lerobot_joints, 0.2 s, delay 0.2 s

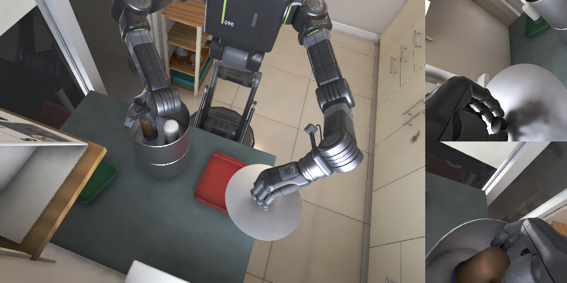R joints 104 13 -119 65 106 -110 166, 506 -180 265, 0 0 -100, -52 -85 0, 56, tips 16 11 125, 24 82 126, 6 82 126, -10 40 66, -21 39 60. L joints 78 29 -37 52 77 -81 -61, 662 253 362, 30 3 -95, -37 93 -9, 16, tips 13 -32 124, 21 -63 125, 4 -64 125, -12 -59 122, -28 -61 109. Torso joints 387. Base. Camera 925 129 1028, -48 -8 -87, -33 94 9
{"right_j1.pos": 104.5, "right_j2.pos": 12.8, "right_j3.pos": -119.0, "right_j4.pos": 65.4, "right_j5.pos": 105.9, "right_j6.pos": -109.7, "right_j7.pos": 166.3, "right_grip.pos": 58, "right_thumb_x.pos": 15.5, "right_thumb_y.pos": 11.3, "right_thumb_z.pos": 124.7, "right_index_x.pos": 23.7, "right_index_y.pos": 82.2, "right_index_z.pos": 125.7, "right_middle_x.pos": 6.0, "right_middle_y.pos": 82.4, "right_middle_z.pos": 125.5, "right_ring_x.pos": -9.8, "right_ring_y.pos": 40.4, "right_ring_z.pos": 66.3, "right_little_x.pos": -21.1, "right_little_y.pos": 38.6, "right_little_z.pos": 59.9, "left_j1.pos": 77.7, "left_j2.pos": 29.0, "left_j3.pos": -37.1, "left_j4.pos": 52.2, "left_j5.pos": 77.2, "left_j6.pos": -81.3, "left_j7.pos": -60.8, "left_grip.pos": 17, "left_thumb_x.pos": 13.5, "left_thumb_y.pos": -32.0, "left_thumb_z.pos": 123.8, "left_index_x.pos": 21.1, "left_index_y.pos": -63.0, "left_index_z.pos": 125.2, "left_middle_x.pos": 3.6, "left_middle_y.pos": -63.7, "left_middle_z.pos": 124.7, "left_ring_x.pos": -12.4, "left_ring_y.pos": -58.9, "left_ring_z.pos": 121.8, "left_little_x.pos": -27.9, "left_little_y.pos": -60.8, "left_little_z.pos": 109.2, "t1.pos": 386.7, "forward.pos": 0.0, "left.pos": 0.0, "turn_left.pos": 0.0}

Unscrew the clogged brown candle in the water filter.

{"right_j1.pos": 104.5, "right_j2.pos": 12.9, "right_j3.pos": -119.1, "right_j4.pos": 65.4, "right_j5.pos": 105.7, "right_j6.pos": -109.6, "right_j7.pos": 166.4, "right_grip.pos": 49, "right_thumb_x.pos": 14.5, "right_thumb_y.pos": 16.2, "right_thumb_z.pos": 124.7, "right_index_x.pos": 23.7, "right_index_y.pos": 78.2, "right_index_z.pos": 125.7, "right_middle_x.pos": 6.0, "right_middle_y.pos": 76.7, "right_middle_z.pos": 125.5, "right_ring_x.pos": -9.9, "right_ring_y.pos": 40.4, "right_ring_z.pos": 65.4, "right_little_x.pos": -20.9, "right_little_y.pos": 38.6, "right_little_z.pos": 60.0, "left_j1.pos": 77.7, "left_j2.pos": 29.0, "left_j3.pos": -37.1, "left_j4.pos": 52.2, "left_j5.pos": 77.2, "left_j6.pos": -81.4, "left_j7.pos": -60.8, "left_grip.pos": 1, "left_thumb_x.pos": 15.3, "left_thumb_y.pos": -47.0, "left_thumb_z.pos": 119.7, "left_index_x.pos": 20.5, "left_index_y.pos": -54.5, "left_index_z.pos": 122.7, "left_middle_x.pos": 3.9, "left_middle_y.pos": -58.4, "left_middle_z.pos": 122.6, "left_ring_x.pos": -12.4, "left_ring_y.pos": -58.8, "left_ring_z.pos": 121.8, "left_little_x.pos": -27.8, "left_little_y.pos": -60.8, "left_little_z.pos": 109.2, "t1.pos": 386.7, "forward.pos": 0.0, "left.pos": 0.2, "turn_left.pos": 0.0}
